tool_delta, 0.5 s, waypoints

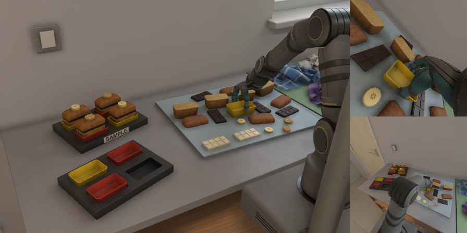R 242 647 1180, 0 100 0, -40 0 92, 54, tips 13 6 104, 18 72 105, 3 72 105. Base. Camera 693, 0 51 86, 100 -1 0

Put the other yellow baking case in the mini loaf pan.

R500500477500500499485t500506500i500496500m500498500 B500501500
